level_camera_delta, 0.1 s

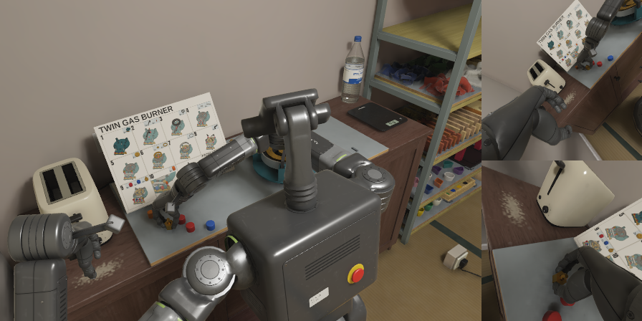R -269 814 805, 0 100 0, -94 0 35, 19, tips 16 29 124, 23 63 125, 6 64 125, -10 40 63, -21 39 56. L -335 589 477, 0 100 0, 29 0 -96, 34, tips 15 -23 124, 23 -71 126, 6 -71 126, -10 -40 66, -22 -39 60. Base. Camera 847, -3 59 81, 100 5 0

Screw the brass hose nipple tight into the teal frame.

R500483500500500500485t501519494i498490497m500491496r500500497l501500498 L500500500t500501500r500500500l500500500 B500500500
